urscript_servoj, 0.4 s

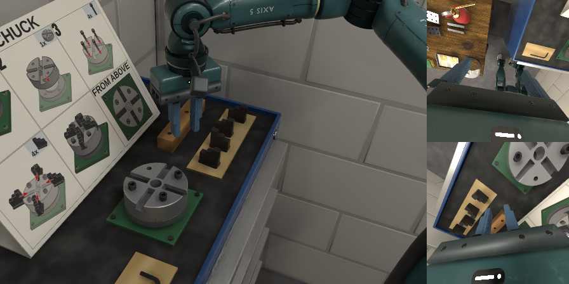R joints 110 49 -110 91 -77 85 77, 502 -276 97, 0 1 -100, 62 78 0, 27. L joints -32 138 50 92 130 -95 37, 435 259 285, 0 0 -100, 0 -100 0, 110. Torso joints 444. Base. Camera 245 275 552, 27 -73 -63, -92 -38 6
servoj([1.9181, 0.8521, -1.9235, 1.5810, -1.3397, 1.4815, 1.3465]) # right
rq_move(192) # right
servoj([-0.5535, 2.4067, 0.8800, 1.6091, 2.2611, -1.6507, 0.6432]) # left
rq_move(0) # left
set_torso([0.444])
set_base([0.000, 0.000, 0.0000])

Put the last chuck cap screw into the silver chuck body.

servoj([1.8828, 0.8956, -1.9040, 1.4085, -1.3656, 1.5181, 0.2953]) # right
servoj([-0.5528, 2.4079, 0.8806, 1.6073, 2.2620, -1.6525, 0.6423]) # left
